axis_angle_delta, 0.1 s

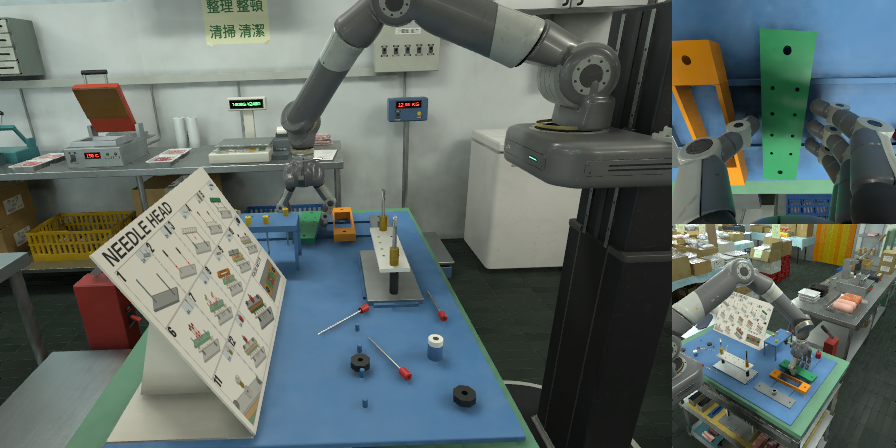R 634 -235 45, 0 1 -100, 100 -5 -1, 65, tips 0 -46 176, 30 43 178, 0 43 178, -30 43 178. Base. Camera 541 902 458, 1 -94 -35, -100 0 -3

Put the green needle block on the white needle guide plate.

position: 0.0 0.0 -0.7; rotation: -0.89 -0.46 -0.03 0.2; gripper: 6.5; thumb: 0.0 0.1 0.0; index: 0.0 0.1 0.0; middle: 0.0 0.1 0.0; ring: 0.0 0.0 0.0
base: 0.0 0.0 0.0
